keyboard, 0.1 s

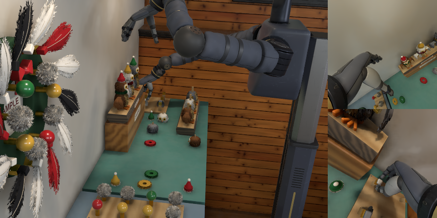R -71 709 1942, 0 100 0, -99 0 12, 13, tips 15 27 124, 15 66 125, 7 43 74, -10 40 66, -22 39 59. L -71 294 1448, 0 100 0, 98 0 -20, 96, tips 15 12 123, 21 -106 124, 4 -106 125, -13 -107 122, -28 -104 102. Base. Camera 775, 2 37 93, 100 -5 0

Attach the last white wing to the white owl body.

R> f1 x5 thumb 0 2 0 index 0 -1 0
